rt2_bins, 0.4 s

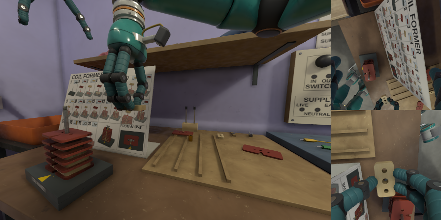R 416 52 174, -2 1 -100, -93 37 2, 22, tips 0 -21 145, 12 18 146, -12 19 146. L 563 292 400, 14 -5 -99, 75 -64 14, 126, tips 0 75 145, 12 -74 147, -12 -74 147. Base. Head -3 6. Camera 183 -5 181, 99 -6 -10, -6 -100 0

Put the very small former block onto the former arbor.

0 137 199 149 127 130 102 240 128 128 128 128 128 128 128 128 128 128 128 128 128 128 128 0 128 128 128 128 128 128 128 128 128 128 128 128 128 128
